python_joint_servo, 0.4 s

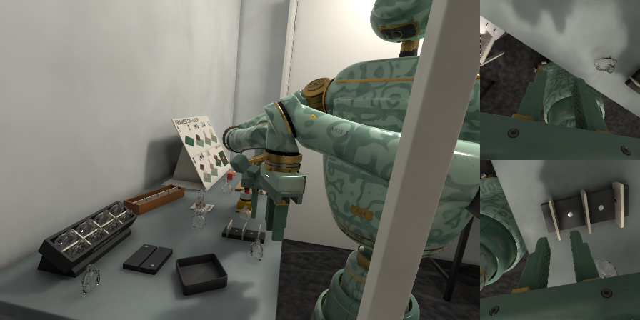R joints 55 42 -66 130 109 -130 80, 346 -160 64, 0 0 -100, 70 -71 0, 24. L joints 78 10 -77 94 114 -125 100, 440 -9 111, 0 0 -100, -41 -91 0, 30. Torso joints 320. Base. Camera 774 332 343, -56 -80 -21, -82 56 8
right.servo_j([0.965, 0.736, -1.156, 2.265, 1.895, -2.264, 1.394])
right.gripper.move(0.024)
left.servo_j([1.356, 0.173, -1.345, 1.643, 1.997, -2.178, 1.745])
left.gripper.move(0.030)
torso.move(0.320)
base.move(0.000, 0.000, 0.000)

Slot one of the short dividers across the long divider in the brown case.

right.servo_j([0.947, 0.728, -1.157, 2.254, 1.868, -2.256, 1.381])
